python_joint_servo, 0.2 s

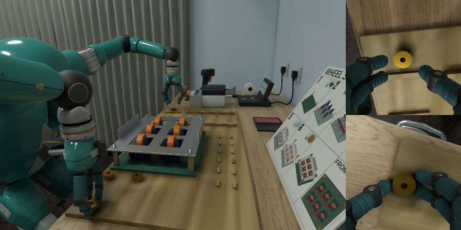R joints 121 97 -99 128 94 -71 -54, 416 -303 783, 0 0 -100, -33 94 0, 30, tips 0 -24 145, 12 23 147, -12 24 146. L joints 128 112 -106 111 -80 77 14, 429 457 817, 0 0 -100, 99 -15 0, 38, tips 0 28 145, 12 -27 146, -12 -27 146. Torso joints 334. Base. Camera 680 -649 1083, -22 93 -29, 98 22 -4
right.servo_j([2.117, 1.688, -1.734, 2.228, 1.647, -1.245, -0.944])
right.gripper.move(0.030)
right.move_thumb(0.000, -0.024, 0.145)
right.move_index(0.012, 0.023, 0.147)
right.move_middle(-0.012, 0.024, 0.146)
left.servo_j([2.231, 1.950, -1.850, 1.938, -1.390, 1.343, 0.251])
left.gripper.move(0.038)
left.move_thumb(0.000, 0.028, 0.145)
left.move_index(0.012, -0.027, 0.146)
left.move_middle(-0.012, -0.027, 0.146)
torso.move(0.334)
base.move(0.000, 0.000, 0.000)

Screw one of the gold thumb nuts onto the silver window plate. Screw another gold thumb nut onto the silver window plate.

right.servo_j([2.106, 1.683, -1.738, 2.228, 1.633, -1.233, -0.939])
right.gripper.move(0.025)
right.move_thumb(0.000, -0.022, 0.145)
right.move_index(0.012, 0.021, 0.147)
right.move_middle(-0.012, 0.023, 0.146)
left.servo_j([2.196, 1.937, -1.865, 1.939, -1.403, 1.292, 0.168])
